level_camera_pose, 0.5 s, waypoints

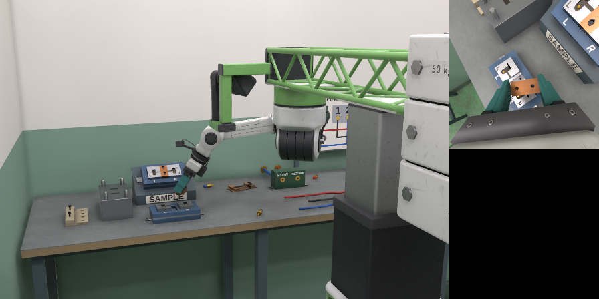R -166 528 1720, -54 84 7, 14 0 99, 56. Base. Camera 1455, 0 22 98, 100 1 0
R458632680446584507514500599056 B500500500

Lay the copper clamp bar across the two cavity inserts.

R453634674448585489480500598040
